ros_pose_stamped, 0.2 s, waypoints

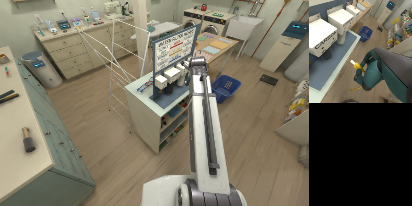R 667 -63 1141, -1 27 -96, 65 -73 -22, 0, tips 20 36 106, 19 58 103, 7 32 70, -8 29 63, -17 31 56. Base. Head 0 49. Camera 32 171 1682, 66 0 -75, 0 -100 0
pose: {position: {x: 0.6670, y: -0.0625, z: 1.1405}, orientation: {x: -0.929, y: -0.345, z: -0.041, w: 0.131}}
gripper: {position: 0.0000}
thumb: {thumb_x: 0.0198, thumb_y: 0.0361, thumb_z: 0.1058}
index: {index_x: 0.0194, index_y: 0.0582, index_z: 0.1027}
middle: {middle_x: 0.0068, middle_y: 0.0320, middle_z: 0.0696}
ring: {ring_x: -0.0082, ring_y: 0.0285, ring_z: 0.0633}
little: {little_x: -0.0174, little_y: 0.0309, little_z: 0.0560}
base: {forward: 0.0000, left: 0.0000, turn_left: 0.000}
head: {pan: 0.000, tilt: 0.849}

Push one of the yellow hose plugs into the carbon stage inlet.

pose: {position: {x: 0.6802, y: -0.0679, z: 1.1166}, orientation: {x: -0.930, y: -0.352, z: 0.009, w: 0.104}}
thumb: {thumb_x: 0.0219, thumb_y: 0.0616, thumb_z: 0.0839}
index: {index_x: 0.0232, index_y: 0.0397, index_z: 0.0886}
middle: {middle_x: 0.0068, middle_y: 0.0320, middle_z: 0.0698}
ring: {ring_x: -0.0082, ring_y: 0.0283, ring_z: 0.0624}
little: {little_x: -0.0168, little_y: 0.0309, little_z: 0.0558}
base: {forward: -0.0002, left: -0.0004, turn_left: 0.000}
head: {pan: 0.000, tilt: 0.847}
